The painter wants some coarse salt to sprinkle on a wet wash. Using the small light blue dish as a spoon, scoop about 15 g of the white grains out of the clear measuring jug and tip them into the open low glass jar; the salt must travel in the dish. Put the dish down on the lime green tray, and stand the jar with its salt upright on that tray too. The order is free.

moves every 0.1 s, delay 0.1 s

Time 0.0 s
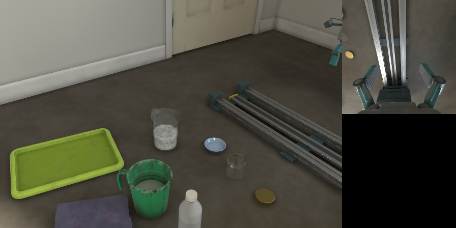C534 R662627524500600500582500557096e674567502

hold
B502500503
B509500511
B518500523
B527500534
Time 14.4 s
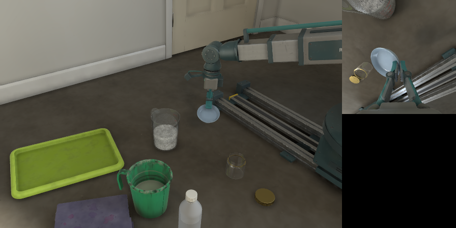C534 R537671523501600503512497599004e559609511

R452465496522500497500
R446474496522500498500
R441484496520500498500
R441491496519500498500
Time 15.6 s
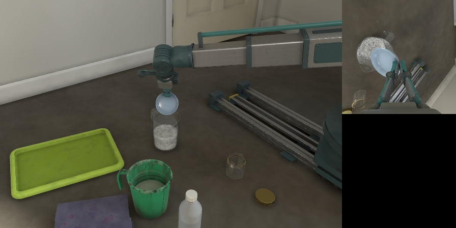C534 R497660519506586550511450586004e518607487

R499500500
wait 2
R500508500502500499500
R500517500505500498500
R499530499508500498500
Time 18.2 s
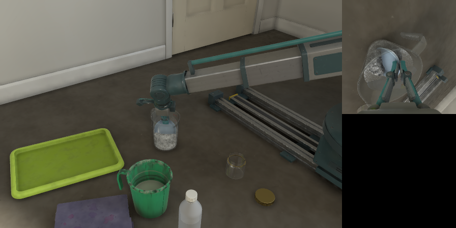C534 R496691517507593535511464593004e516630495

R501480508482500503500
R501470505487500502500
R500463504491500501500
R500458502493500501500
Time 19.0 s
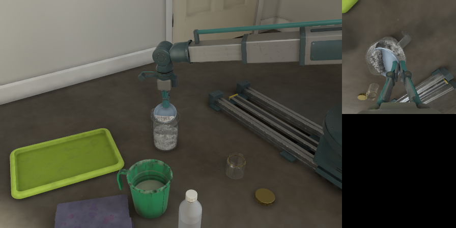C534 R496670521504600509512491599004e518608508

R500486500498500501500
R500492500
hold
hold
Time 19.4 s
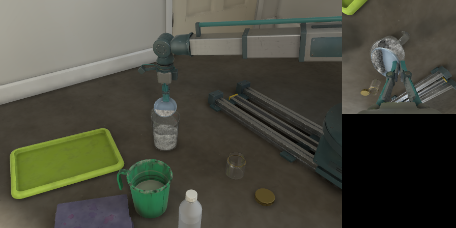C534 R496666521503600507512493599004e518605509

hold
hold
hold
hold
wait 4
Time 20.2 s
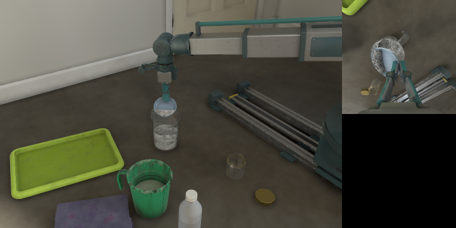C534 R496666521503600507512493599004e518605509

hold
hold
hold
R501500500
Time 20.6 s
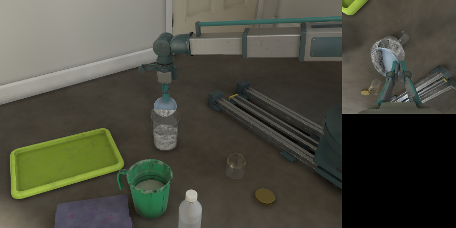C534 R496666521503600507512493599004e518605509

R508501497498500500500
R516501494495500500500
R529503489492500501500
R538504486489499501500
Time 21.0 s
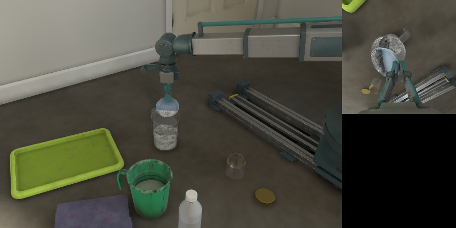C534 R502666518502600501512499599004e523605510

R546505483487499501500
R548505481485499501500
R549507480485500502500
R549509481485500502500
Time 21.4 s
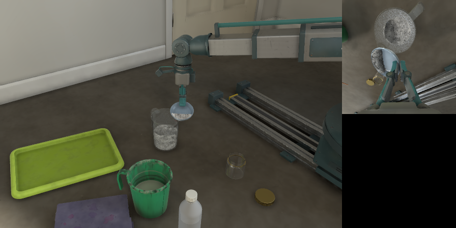C534 R519669512501599484511516598004e539607512

R548512480486499502500
R548516481486499501500
R546519481487499501500
R545523482487500501500
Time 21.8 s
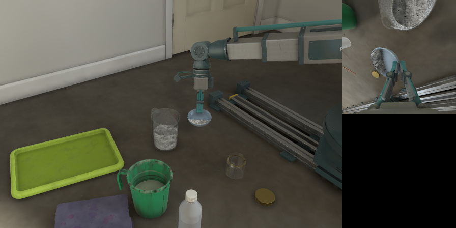C534 R534674506499595470510530595004e556613513

R544524481487499501500
R543526481487499501500
R543526481487499501500
R542526482487500502500
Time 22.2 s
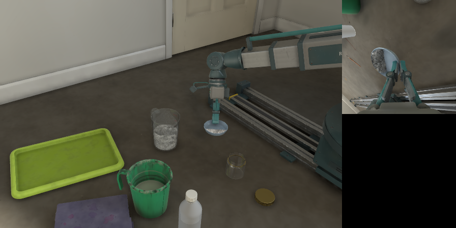C534 R549683500498590456508544589004e570623514

R539523483488500501500
R535521485490499501500
R528517488492499501500
R522513491494499501500
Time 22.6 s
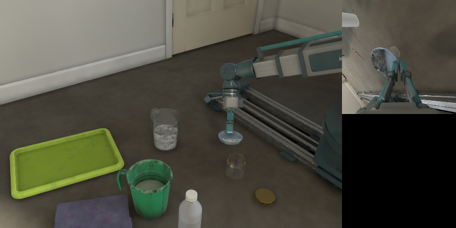C534 R562691494497583444507556582004e582632515

R516509493495500500500
R511506495
R506504497498500500500
hold
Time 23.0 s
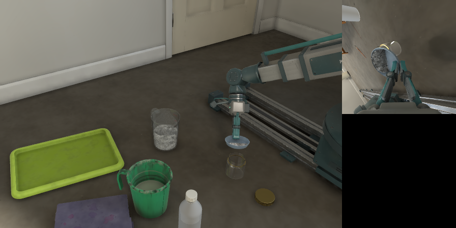C534 R566693493497581441507559580004e586635515

hold
hold
hold
hold
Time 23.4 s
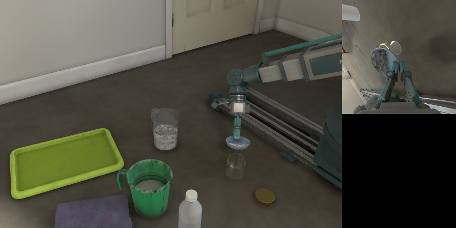C534 R566693493497581441507559580004e586636515

hold
hold
hold
hold
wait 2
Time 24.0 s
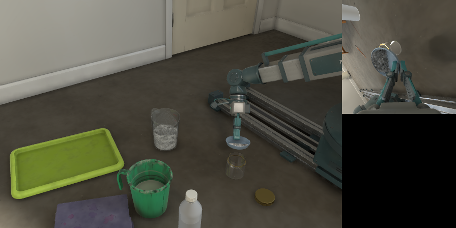C534 R566693493497581441507559580004e586636515

R500498500504500499500
R500496500508500499500
R500493499514500499500
R500492499518500498500
R499491498521500498500
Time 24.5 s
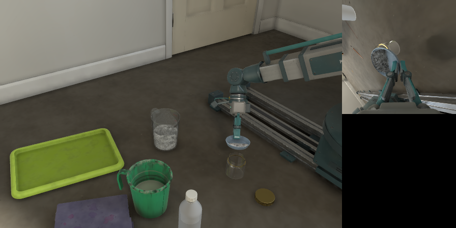C534 R566692493498587450507550586004e587630509

R498491497521500498500
R498491496521500498500
R499491495521500498500
R499491494521500498500
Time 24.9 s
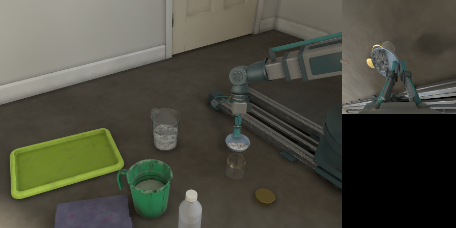C534 R565688491501597477508523597004e586623496

R499492494520500499500
R499492493519500499500
R499492493517500499500
R499492493517500498500
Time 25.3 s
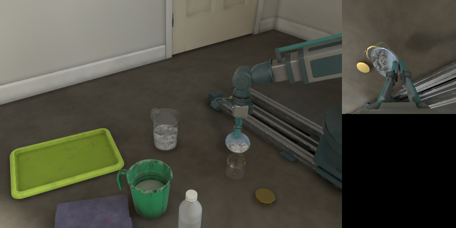C534 R565686490502600498508502600004e586619483

R499492493516500498500
R499492492517500498500
R499493491516500499500
R499494491516500499500
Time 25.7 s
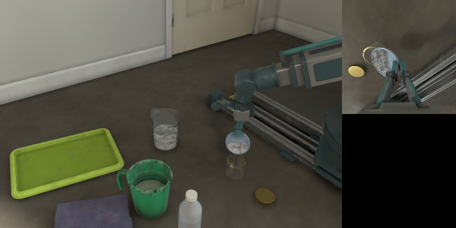C534 R565683487504598518508482598004e586618472

R499494491516500499500
R499495492514500499500
R499496493511500499500
R499497494509500499500
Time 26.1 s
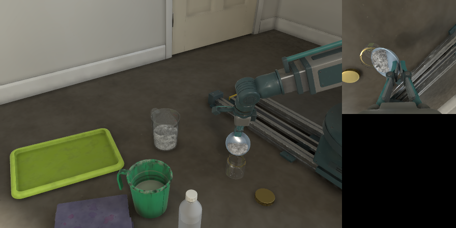C534 R565681484505593535508464593004e585619462

R499498494509500499500
R500498494509500499500
R500498494508500499500
R500498494508500499500
